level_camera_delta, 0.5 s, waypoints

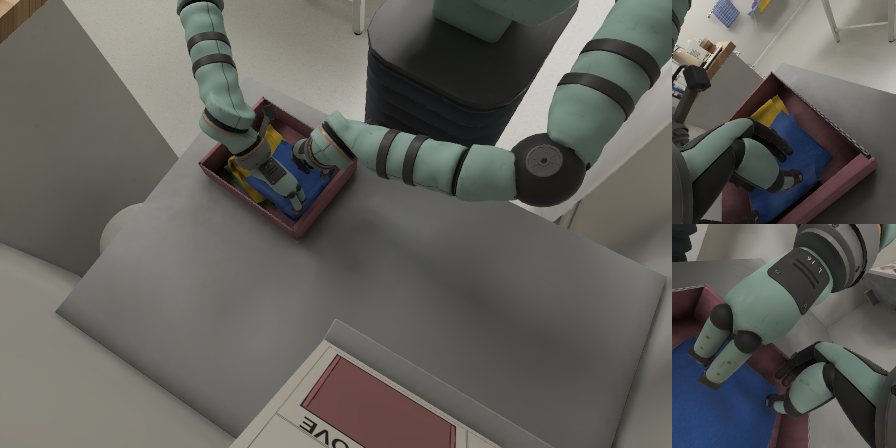R -109 749 344, 6 100 -6, 70 -8 -71, 21, tips 13 22 104, 18 56 105, 3 56 105. L -62 749 408, 11 99 -8, 82 -14 -56, 21, tips 13 -23 104, 18 -56 105, 4 -56 105. Base. Camera 1598, -3 93 36, 100 3 0

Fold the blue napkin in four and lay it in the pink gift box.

R499467500500500500506t500497500i500502500m500502500 L500469501500500500506t500502500i500498500m500498500 B500500500
